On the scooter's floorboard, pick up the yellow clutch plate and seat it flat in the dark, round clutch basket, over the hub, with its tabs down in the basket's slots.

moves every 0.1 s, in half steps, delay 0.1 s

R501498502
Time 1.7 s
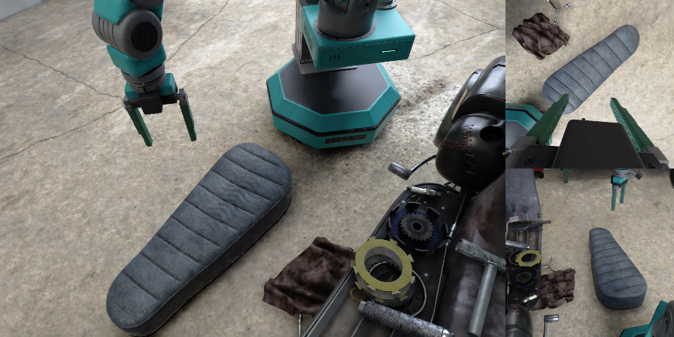C551 R452620367500600500400500491080e490529410

R508498498500502500500
R519500493500506500500
R539504484500510500500
R557508473500514500500
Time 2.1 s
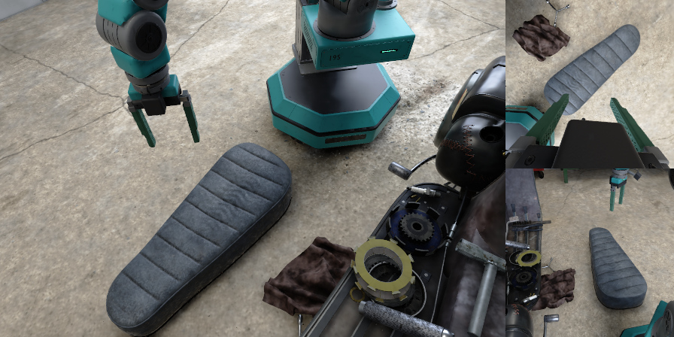C551 R456621365500600500400500495080e493529408

R576512466500516500500
R587514461500516500500
R594516457500518500500
R594518457500518500490
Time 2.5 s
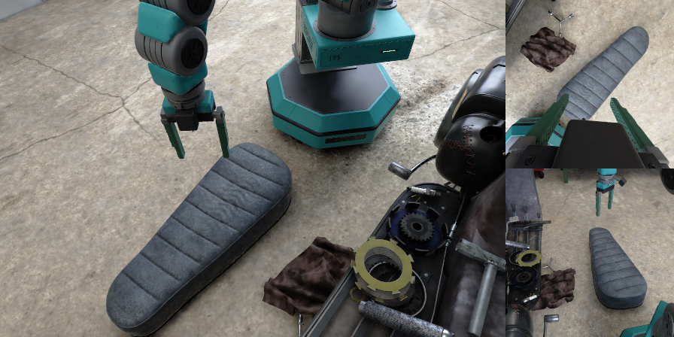C551 R474624356500600500400500508080e506529402

R594522457500518500500
R594522457500518500491
R594524457498518501500
R594524457498518501491
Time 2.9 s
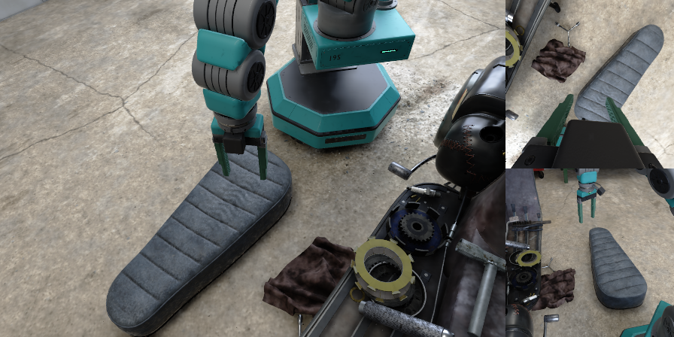C551 R492629348500600501402499520062e517531396

R595526459499516498500
R594530457499516498491
R590532458500518500500
R588534458498518501495e547540473
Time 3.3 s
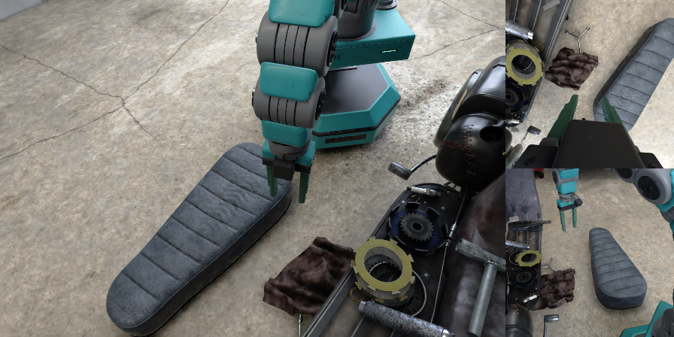C551 R515637337499600501406499534045e533537387

R589538460498518499500
R587542461498518499500
R583544462498516499500
R572542467498516499500
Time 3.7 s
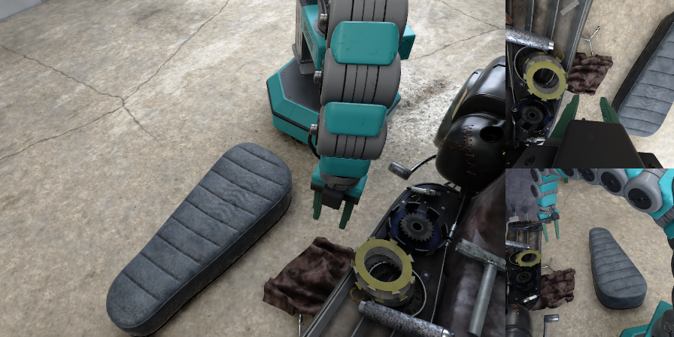C551 R532645329499600500411499545040e540544383

R559538474499516498500
R546534478499514498500
R531524484498510501500
R520518491498508501500
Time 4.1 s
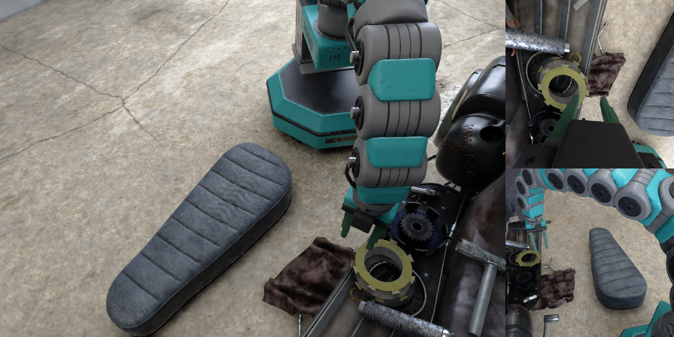C551 R545653323500600501416499555040e546554376

R510510497498506501500
R504504499
hold
R500498500499500498500
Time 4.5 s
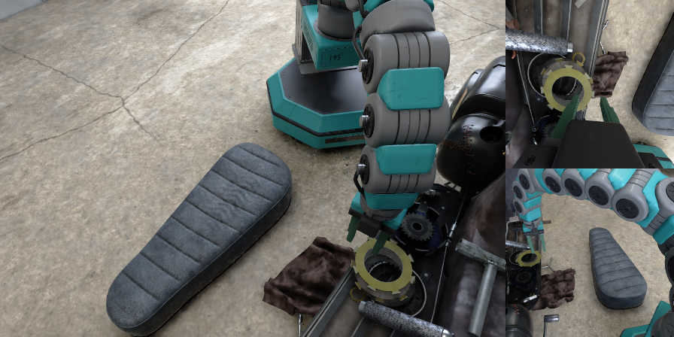C551 R546655322499600500418499557040e548555376

hold
hold
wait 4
R500496500
hold
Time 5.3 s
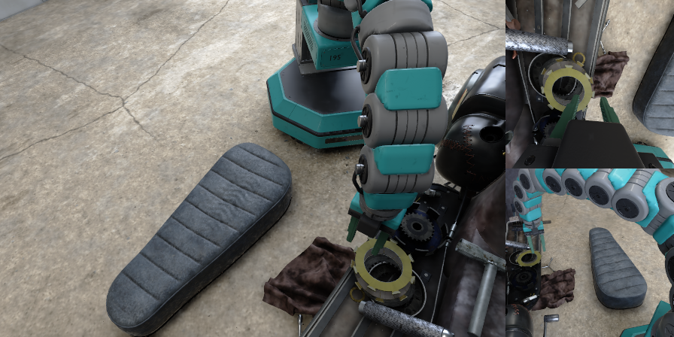C551 R546655322500600500418500557040e547555376

hold
R501500502
R501504502
R500510500
R500520500
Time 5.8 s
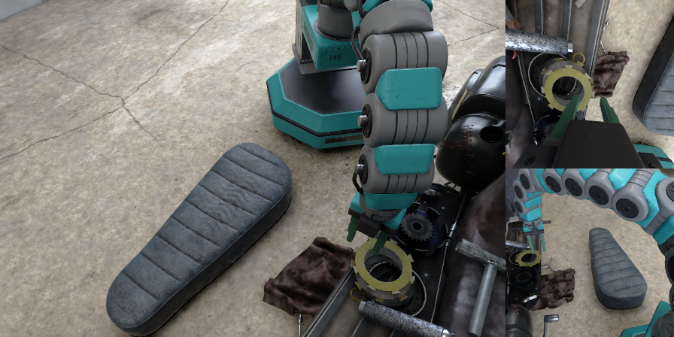C551 R546655322500600500418500557040e547555376

R500526500
R500524500
R500518500
R500512500
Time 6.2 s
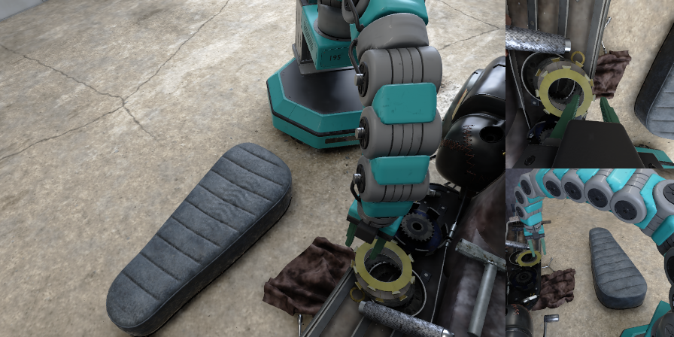C551 R546661322500600500418500557040e547559375

R501506502
R501502502
hold
R500498500500502500460
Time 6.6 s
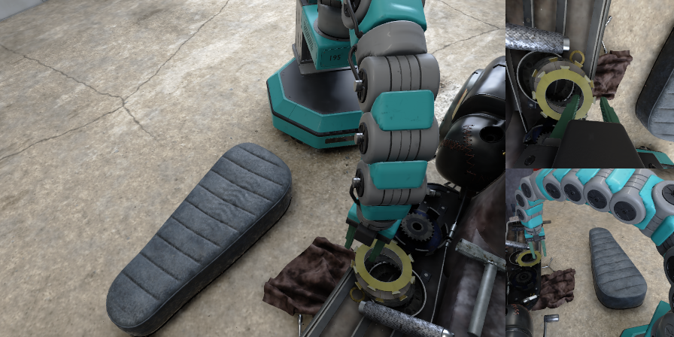C551 R546663322500600500418500557040e547560374

hold
hold
hold
hold
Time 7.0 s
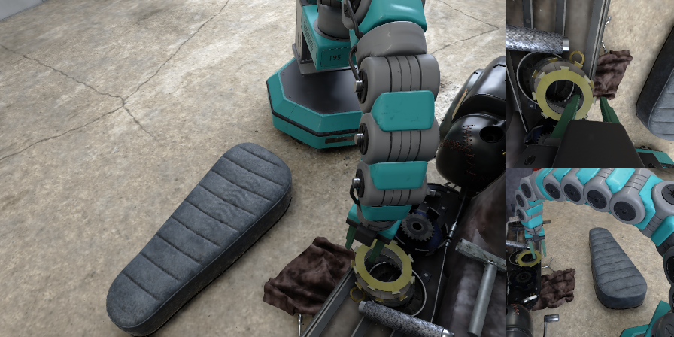C551 R546663322500600500419500558030e547560374

hold
hold
hold
R500490500
R500480500
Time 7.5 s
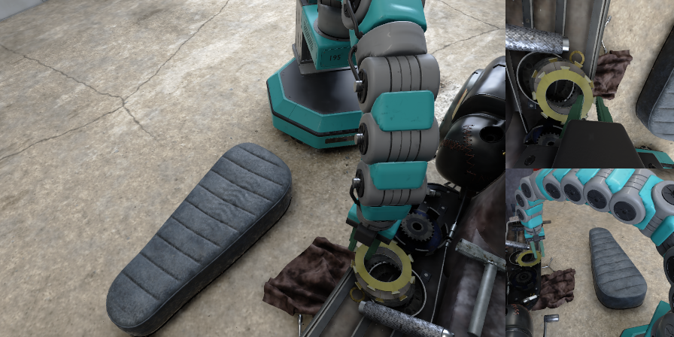C551 R546663322500600500419500558024e547560374

R501464502e500482508
R503454505501498502500e505476513
R519454518501498504500
R537466532503498503500
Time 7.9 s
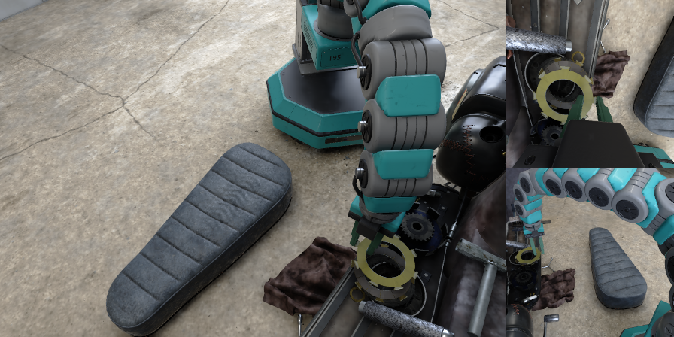C551 R547656323499600500418500558024e548556376

R550480543505496505500
R556492549505494505500
R557504551505496505500
R554504548503496505500
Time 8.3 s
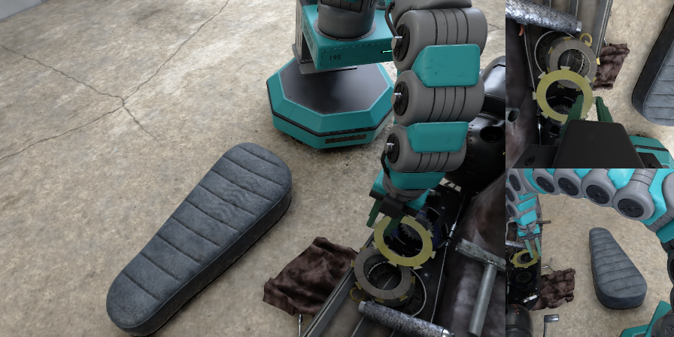C551 R556652331496600502417496555024e560549381

R544510542503496505500
R535510530503498503500
R526506520502500501500
R514504513
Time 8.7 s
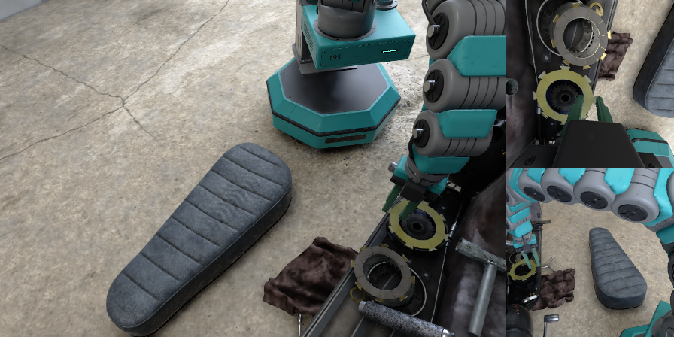C551 R566654340492600504416491553024e574548386

R506500507
hold
R500498500
hold
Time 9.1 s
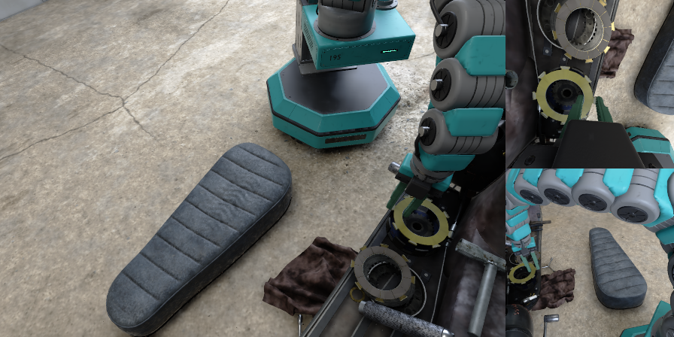C551 R568655341492600505416491553024e576548387

hold
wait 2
R500504500
R500510500500498500500
R501512502
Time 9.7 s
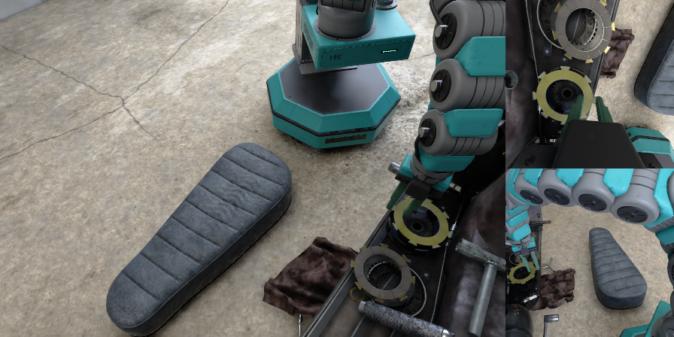C551 R568656341492600505416491553024e576549386

R501510502
R498510501
R498510501
R500508500501500502500
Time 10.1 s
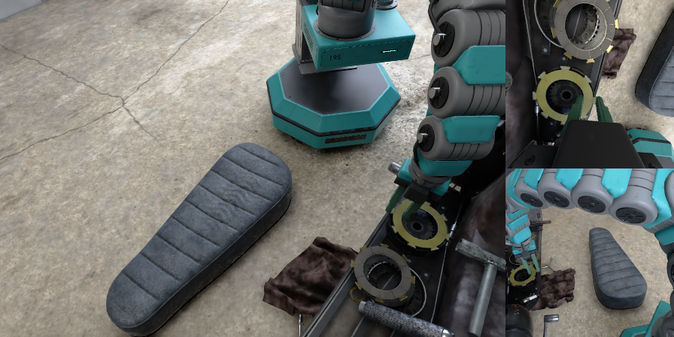C551 R568658341492600505415491552024e575550386

R501506502503500503500
R501506502504500507500
R501504502506500509500
R502500499506500509500
